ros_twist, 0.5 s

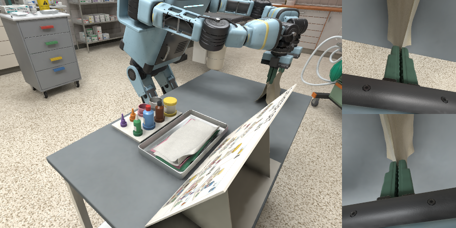R 576 40 117, 0 -1 -100, 100 -1 0, 2. L 580 232 118, 1 0 -100, -100 1 -1, 2. Base. Camera 740 -916 472, -51 67 -54, 79 62 3

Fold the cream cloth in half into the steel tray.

right_twist: {linear: {x: -0.104, y: -0.079, z: 0.074}, angular: {x: -0.01, y: 0.00, z: 0.00}}
right_gripper: {position: 0.001}
left_twist: {linear: {x: -0.105, y: -0.077, z: 0.072}, angular: {x: 0.00, y: 0.00, z: 0.00}}
left_gripper: {position: 0.000}
cmd_vel: {linear: {x: 0.000, y: 0.000}, angular: {z: 0.000}}
